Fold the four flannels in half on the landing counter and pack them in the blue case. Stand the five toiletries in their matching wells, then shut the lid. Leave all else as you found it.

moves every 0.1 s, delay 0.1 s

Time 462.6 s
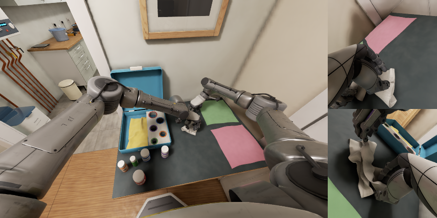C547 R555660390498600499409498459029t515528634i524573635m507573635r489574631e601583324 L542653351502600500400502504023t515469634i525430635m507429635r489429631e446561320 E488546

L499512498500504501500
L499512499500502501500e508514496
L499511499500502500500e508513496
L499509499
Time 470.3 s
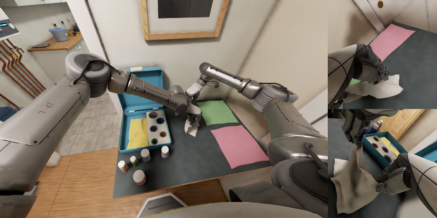C547 R544633390500600500411500455000t517543636i526555636m506556637r489552632e603572327 L539633346500600500400500501000t518451635i526443636m506442636r489449632e442542321 E488546

R485479498t503526489e496490505 L493480494500497500500t503477490
R485480498501500500500t503526489 L493480494500497500500t503477491e498479497
R485480498502500500500t503526490 L493480494500497500500t503477491e497478496
R486480498t503526490 L493480493500496500500t503477490e495480496
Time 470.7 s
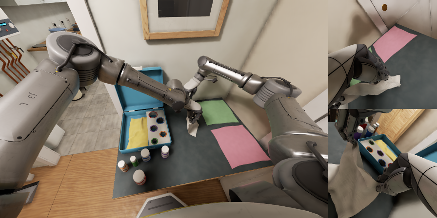C547 R538624390500600502411501455000t517543635i526555636m506556637r489552632e602567328 L536624345500600500400500496000t518451635i526443636m506442636r489449632e440531319 E488546

R485480497501500501500t503526490 L492480494500496500500t503477490
R484481497502500501500t503526490 L492481494500497500500t503477490
R484481497t503526489 L492482494500497500500t503477491
R485480497501500500500t503526489 L492482495500497500500t503477491
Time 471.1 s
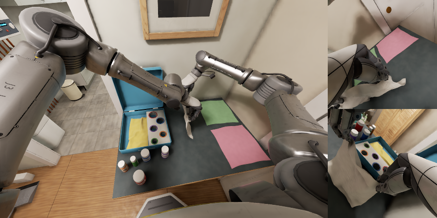C547 R532616389499600504411501455000t517543636i526555636m506556637r489552632e601564329 L533616343500600500400500490000t518451635i526443636m506442636r489449632e437520317 E488546

R485481496501501500500t503526490 L491481495500497500500t503477491
R484481495502502501500t503526490 L491481495500498500500t503477490
R484481495t503526490 L491482495500498500500t503477490
R484482495501501500500t503526490 L491483495500498500500t502477490e493488495
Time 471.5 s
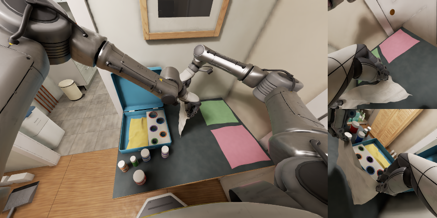C547 R525608388499600506410502457000t517543636i526555636m506556637r489552632e600561331 L530608342500600500401500487000t518451635i526443636m506442636r489449632e433513315 E488546

R485484496501501500500t503526489 L492484496500498500500t503477491e494489495
R488486497501501500500t503526489 L493487496500498500500t503477491e493494497
R491490497501501501500t503526490 L494491497t503477490
R493493497t503526490 L496494497t503477490
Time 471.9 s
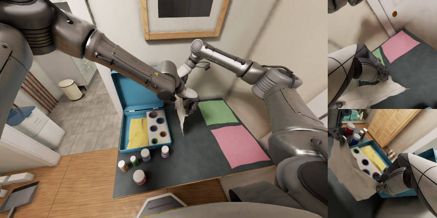C547 R520602387499600508409502458000t517543635i526555636m506556637r489552632e598558332 L527602341500600500401500484000t518451635i526443636m506442636r489449632e431507312 E488546

Rt503526490 L498497497t502477490
Rt503526490 Lt503477491
Rt503526489 Lt503477491
Rt503526489 Lt503477491
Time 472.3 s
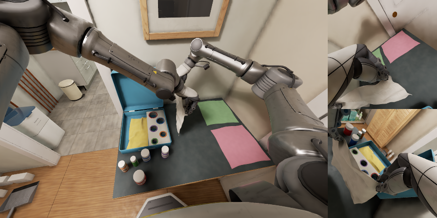C547 R518601387498600508409502458000t517543636i526555636m506556637r489552632e598557332 L526601341500600500401500484000t518451635i526443636m506442636r489449632e429506311 E488546

Rt503526490 Lt503477490
Rt503526490 L499499498t503477490
Rt503526490 L499500498t502477490
Rt503526490 Lt503477491
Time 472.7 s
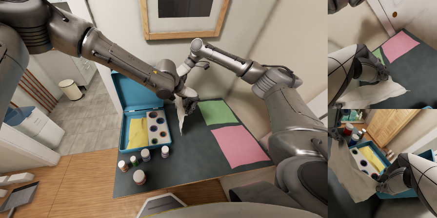C547 R518601387498600508409502458000t517543636i526555636m506556637r489552632e598557332 L526601341500600500401500484000t518451635i526443636m506442636r489449632e429506311 E488546

Rt503526489 Lt503477491
Rt503526489 Lt503477490
Rt503526489 Lt503477490
Rt503526490 Lt502477490
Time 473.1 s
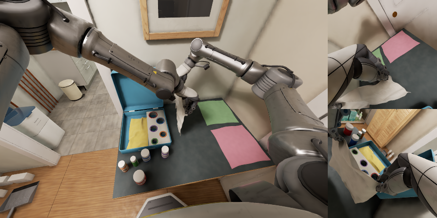C547 R518601387498600508409502458000t517543635i526555636m506556637r489552632e598557332 L526601341500600500401500484000t518451635i526443636m506442636r489449632e429506311 E488546

Rt503526490 Lt503477491
Rt503526490 Lt503477491
Rt503526490 Lt503477490
Rt503526490 Lt503477490
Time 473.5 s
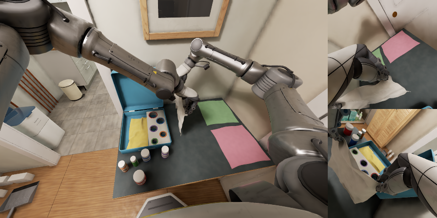C547 R518601387498600508409502458000t517543636i526555636m506556637r489552632e598557332 L526601341500600500401500484000t518451635i526443636m506442636r489449632e429506311 E488546

Rt503526489 Lt502477490
Rt503526489 Lt503477491
Rt503526489 Lt503477491
Rt503526490 Lt503477490
Rt503526490 Lt503477490
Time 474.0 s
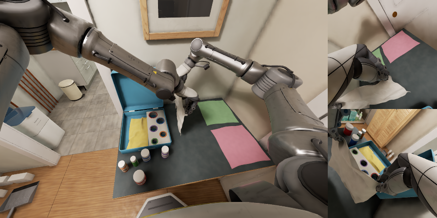C547 R518601387498600508409502458000t517543635i526555636m506556637r489552632e598557332 L526601341500600500401500484000t518451635i526443636m506442636r489449632e429506311 E488546

Rt503526490 Lt502477490e490517506
Rt503526490 Lt503477491e479535511
R498498499500500499500t503526490 L499500498t503477491e476546513
Rt503526489 Lt503477491e479549512
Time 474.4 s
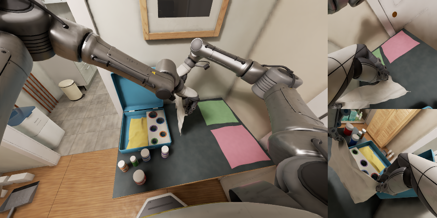C547 R518601387498600508409502458000t517543636i526555636m506556637r489552632e598557332 L526601341500600500401500484000t518451635i526443636m506442636r489449632e425512314 E488546

Rt503526489 Lt503477490e483550510
Rt503526489 Lt503477490e485550507
Rt503526490 Lt502477490e489551505
R500499498t503526490 Lt503477491e493552503
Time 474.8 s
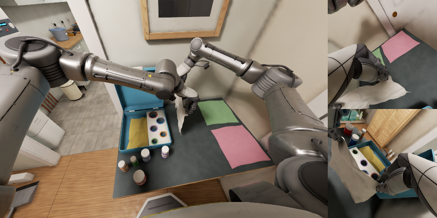C547 R519600387499600508409502458000t517543635i526555636m506556637r489552632e598557332 L526601340500600500401500484000t518451635i526443636m506442636r489449632e417533318 E488546

Rt503526490e498498501 L499499498t503477491e498540503
Rt503526490 Lt503477490e501521501
Rt503526490 Lt503477490
Rt503526489 Lt502477490
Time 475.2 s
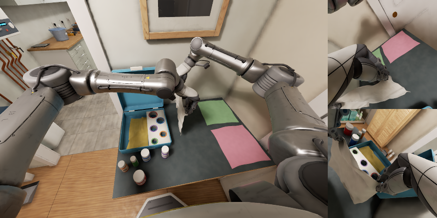C547 R519600387499600508409502458000t517543636i526555636m506556637r489552632e598556332 L526601340500600500401500484000t518451635i526443636m506442636r489449632e415549318 E488546

Rt503526489 Lt503477491
Rt503526489 L499499499t503477491
Rt503526490 Lt503477490
Rt503526490 Lt503477490
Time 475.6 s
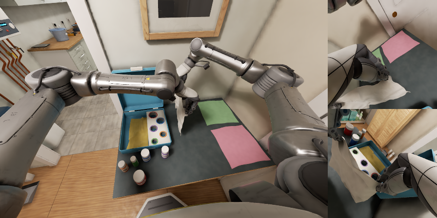C547 R519601387499600508409502458000t517543635i526555636m506556637r489552632e598556332 L526601340500600500401500484000t518451635i526443636m506442636r489449632e415550318 E488546

Rt503526490 Lt502477490
Rt503526490 Lt503477491
R498498498501501500500t503526490 L498499498t503477491
R495497497t503526489 L495497497t503477490
R492495496502501501500t503526489 L492495496t503477490
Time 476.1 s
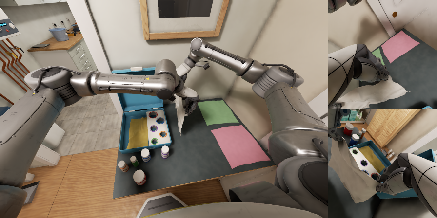C547 R518601387499600508409502459000t517543636i526555636m506556637r489552632e598556332 L526601340500600500401500484000t518451635i526443636m506442636r489449632e415550318 E488546

R488493495504502501500t503526489 L488493496t502477490
R484492494504504501500t503526490 L484492495t503477491
R481492492505504502500t503526490 L481492493t503477491
R480493492505504502500t503526490 L479493493t503477490
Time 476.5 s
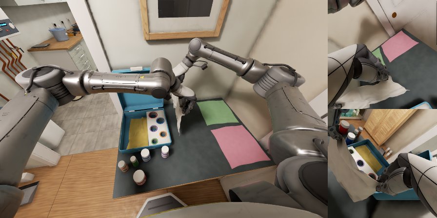C547 R513598386498599513408503462000t517543635i526555636m506556637r489552632e599556332 L521598339500600500401500484000t518451635i526443636m506442636r489449632e410548317 E488546

R480494493505505502500t503526490 L479494494500499500500t503477490
R480495493506505502500t503526489 L480495494t502477490
R480496493506504502500t503526489 L480496494t503477491
R479497493505504502500t503526490 L479497495t503477491
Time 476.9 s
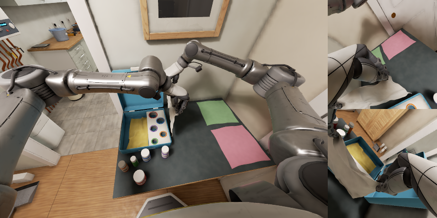C547 R505596384496598521405503469000t517543636i526555636m506556637r489552632e599556332 L513596337501600500401501483000t518451635i526443636m506442636r489449632e402547314 E488546

R479498493504503502500t503526490 L479498495t503477491e481496491
R479500494503502501500t503526490e490502505 L479500495t503477490
R479501495t503526489 L479502495t503477490
R479502495t503526489 L479503495t502477490
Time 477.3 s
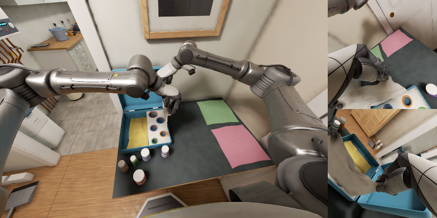C547 R496595382496596527404503473000t517543636i526555636m506556637r489552632e596556333 L504595335501600500401501483000t518451635i526443636m506442636r489449632e393545310 E488546

R479506495t503526489 L479506495t503477491
R479506496t503526490 L480506495t503477491
R480507495t503526490 L480506495t503477490
R480507495t503526490 L480507495t503477490
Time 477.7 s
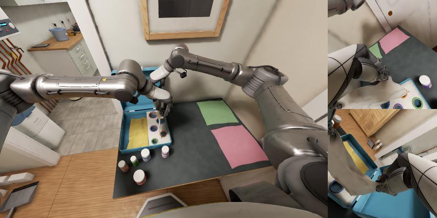C547 R487598380496596527404503474000t517543635i526555636m506556637r489552632e590558336 L495598334501600500401501483000t518451635i526443636m506442636r489449632e386547306 E488546

R480506495t503526490 L480507495500500501500t502477490
R480506495t503526489 L480507496t503477491
R481506495t503526489 L480507495t503477491
R481507495t503526489 L481507495t503477491
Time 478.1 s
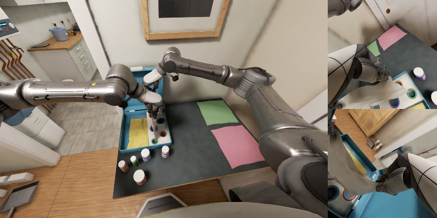C547 R478601379496596527404503474000t517543636i526555636m506556637r489552632e583561339 L486601332500600500401500483000t518451635i526443636m506442636r489449632e378549300 E488546

R480507495t503526490 L481507495t503477490
R481507496t503526490 L481508496t503477490
R481507495t503526490 L481508496t502477490
R481508495t503526489 L481508495t503477491
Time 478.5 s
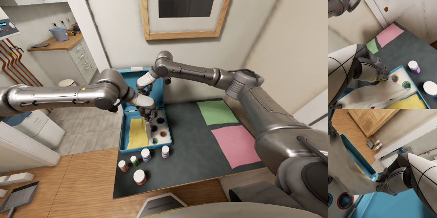C547 R470605377496596527404503474000t517543636i526555636m506556637r489552632e576563340 L478605331500600500401500483000t518451635i526443636m506442636r489449632e372550295 E488546

R481508495t503526489e483504503 L481508495t503477491
R482508495t503526489 L482508495t503477490
R482508495t503526490 L482508496t503477490
R482508496t503526490 L482508496t502477490
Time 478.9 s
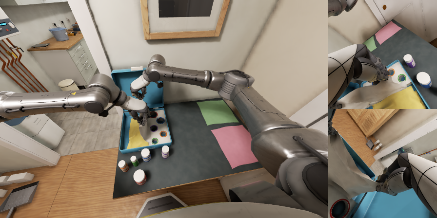C547 R462609376496596527404503474000t517543635i526555636m506556637r489552632e569565342 L469608329500600500401500483000t518451635i526443636m506442636r489449632e366551288 E488546

R482508496t503526490 L482509496t503477491
R483509495t503526489 L482509496t503477491
R483509495t503526489 L483510496t503477490
R483510496t503526489 L483510496t503477490e490500487
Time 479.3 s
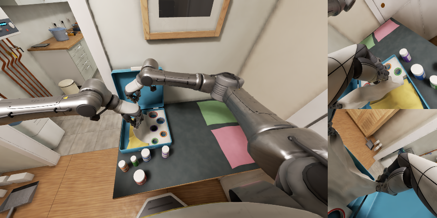C547 R453613374496596527404503474000t517543636i526555636m506556637r489552632e562568342 L461613328500600500401500483000t518451635i526443636m506442636r489449632e361552282 E488546

R483510496t503526490 L483510496t502477490
R484510496t503526490 L484510496t503477491
R484511496t503526490 L484511496t503477491
R485512496t503526489 L485513496t503477491
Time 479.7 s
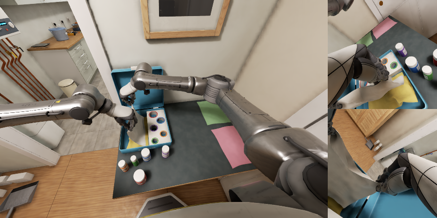C547 R445617373496596527404503473000t517543636i526555636m506556637r489552632e555570342 L453617327500600500401500483000t518451635i526443636m506442636r489449632e357552276 E488546

R486513496t503526489 L486514496t503477490
R488514496t503526489 L488513497t503477490
R490513497t503526490 L490513497t502477490
R492510497t503526490 L492511498t503477491
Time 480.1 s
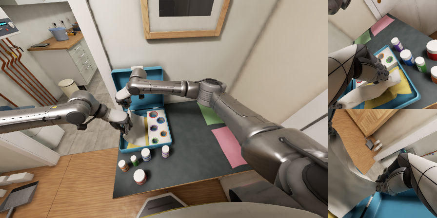C547 R439623372496596527404503474000t517543635i526555636m506556637r489552632e548574341 L446623326500600500401500483000t518451635i526443636m506442636r489449632e354554271 E488546

R495508498t503526490 L495508498t503477491
R498505498t503526489 L498505498t503477490
Rt503526489 Lt503477490
R501499499t503526489 Lt502477490
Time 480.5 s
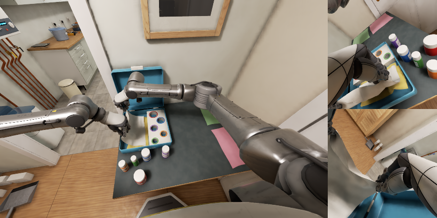C547 R436627372496596527404503474000t517543636i526555636m506556637r489552632e545576340 L443627325500600500401500483000t518451635i526443636m506442636r489449632e353556269 E488546

Rt503526490 Lt503477491
Rt503526490 L501499499t503477491
Rt503526490 Lt503477490
Rt503526489 Lt503477490
R503499499t503526489e500496500 L503499500t502477490
Rt503526489 Lt503477491
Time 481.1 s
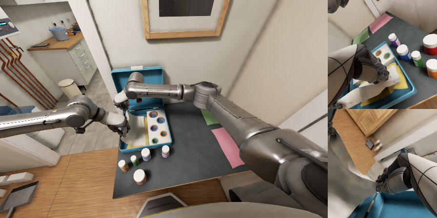C547 R435627372496596527404503474000t517543636i526555636m506556637r489552632e545576340 L443627325500600500401500483000t518451635i526443636m506442636r489449632e353556269 E488546

Rt503526490 Lt503477491
R502499499t503526490 Lt503477491
Rt503526490 L501499499t503477490
Rt503526489 Lt503477490
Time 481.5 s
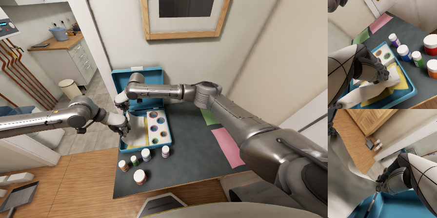C547 R436628372496596527404503474000t517543636i526555636m506556637r489552632e545576340 L444628325500600500401500483000t518451635i526443636m506442636r489449632e353557269 E488546

Rt503526489 Lt502477490
Rt503526489 Lt503477491
Rt503526490 Lt503477491
R501499499t503526490 Lt503477490
R500500499t503526490 L501500499t503477490
R498502498500501501500t503526489 L499502499t502477490
R496504498t503526489 L497504498t503477491
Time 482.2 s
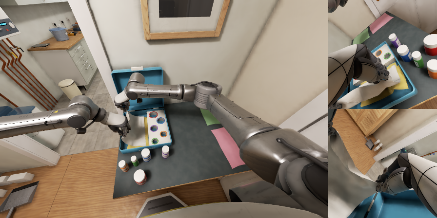C547 R436628372496596527404503474000t517543636i526555636m506556637r489552632e545576340 L444628325500600500401500483000t518451635i526443636m506442636r489449632e353557269 E488546

R495506498500501500500t503526489 L496506497t503477491
R494508497500502500500t503526490 L495508497t503477490
R494509497500502501500t503526490 L495510498t503477490
R494511498t503526490 L496511498t502477490
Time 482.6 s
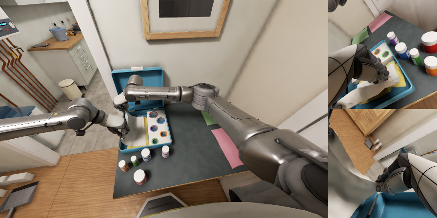C547 R433631371496596527403503476000t517543635i526555636m506556637r489552632e543578340 L441631325500600500401500483000t518451635i526443636m506442636r489449632e352558268 E488546

R495512498t503526489 L496512498t503477491
R496512498t503526489 L496512498t503477491
R498511498t503526489 L498511498t503477491
R504508499t503526490 L503509499t503477490
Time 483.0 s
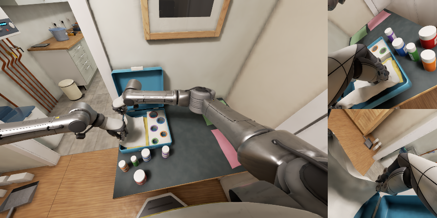C547 R430637371495596527403502476000t517543635i526555636m506556637r489552632e540582338 L439637324500600500401500483000t518451635i526443636m506442636r489449632e352560266 E488546

R510506500t503526490 L510506500t503477490
R514504501t503526490 L514504502t502477490
R516504502t503526489 L516504502t503477491
R516504502500501500500t503526489 L516505501501501499500t503477491
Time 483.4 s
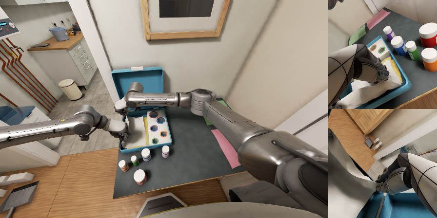C547 R433640371495596527403502476000t517543636i526555636m506556637r489552632e543584338 L442640325500600500401500483000t518451635i526443636m506442636r489449632e354564269 E488546

R514505501499501499500t503526489 L514505501501500498500t503477490
R513505501499501498500t503526490 L513505501501500498500t503477490e506507508
R513505501499500498500t503526490 L513505501501500498500t502477490
R513506501500500498500t503526490 L513506501500500498500t503477491
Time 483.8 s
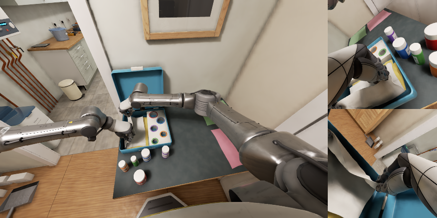C547 R439643372497596526403503478000t517543635i526555636m506556637r489552632e547585338 L448643326502600501401502483000t518451635i526443636m506442636r489449632e356568272 E488546

R513506501500501498500t503526489 L513506501500500498500t503477491
R513506501499501498500t503526489 L513506501501500498500t503477490
R512506501499501497500t503526489 L512507501501500498500t503477490
R511507501499501497500t503526490 L512508500501500497500t503477490
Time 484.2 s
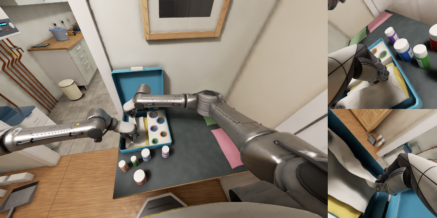C547 R444646373500597526403506478000t517543635i526555636m506556637r489552632e550586338 L453646327505600501401505484000t518451635i526443636m506442636r489449632e358572274 E488546

R511507501499500496500t503526490 L511508500501500497500t503477491
R511508501499500496500t503526490 L511508501501500497500t503477491
R511508501499501496500t503526489 L511508501501500496500t503477490
R511509501499501496500t503526489 L511508501501500496500t503477490
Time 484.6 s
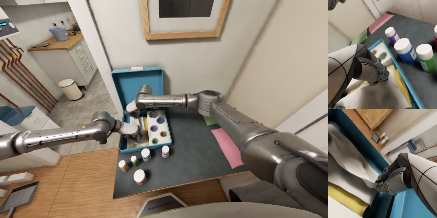C547 R449650374505597524403511479000t517543636i526555636m506556637r489552632e551586338 L458650328510600502402510484000t518451635i526443636m506442636r489449632e361577275 E488546

R511508501499501497500t503526489 L510509501501500497500t503477490
R510507501499501497500t503526490 L510509500500499497500t503477491
R509507501499501497500t503526490 L509507500500499497500t503477491
R506505500499500497500t503526490 L506505500501500498500t503477490
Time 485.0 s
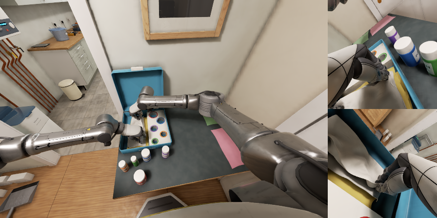C547 R454654375511597522403516480000t517543635i526555636m506556637r489552632e552586337 L462654328515599503403515483000t518451635i526443636m506442636r489449632e363582276 E488546

R505503499499500498500t503526489 L505503499501500498500t503477490
R503501499t503526489 Lt502477491
Rt503526489 L502500499t502477491
Rt503526490 Lt502477491
